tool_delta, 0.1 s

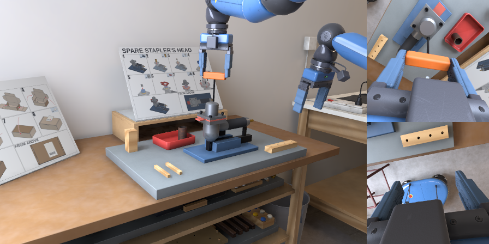R 406 216 1001, -11 98 17, 84 0 55, 94. L 105 119 1047, 0 100 1, -90 0 43, 75. Base. Camera 419, 1 27 96, 100 -2 0

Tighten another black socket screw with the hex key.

R501500501500500500500 L500500507499500500490 B500500500
